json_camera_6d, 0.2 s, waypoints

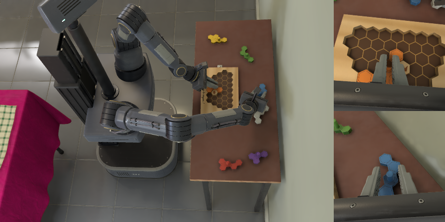R 423 -83 1765, 48 -45 75, 86 39 -32, 30. L 223 -121 1802, 78 30 54, -5 90 -42, 9. Base. Camera 2386, -13 -43 -89
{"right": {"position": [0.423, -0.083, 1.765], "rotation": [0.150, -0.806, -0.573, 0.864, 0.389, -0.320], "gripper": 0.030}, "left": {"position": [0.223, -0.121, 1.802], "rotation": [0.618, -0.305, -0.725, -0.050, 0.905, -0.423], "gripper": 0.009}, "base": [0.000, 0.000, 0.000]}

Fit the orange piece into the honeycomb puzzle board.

{"right": {"position": [0.423, -0.083, 1.765], "rotation": [0.158, -0.799, -0.580, 0.864, 0.396, -0.310], "gripper": 0.000}, "left": {"position": [0.222, -0.121, 1.802], "rotation": [0.615, -0.297, -0.731, -0.062, 0.905, -0.420], "gripper": 0.030}, "base": [0.000, -0.001, -0.001]}
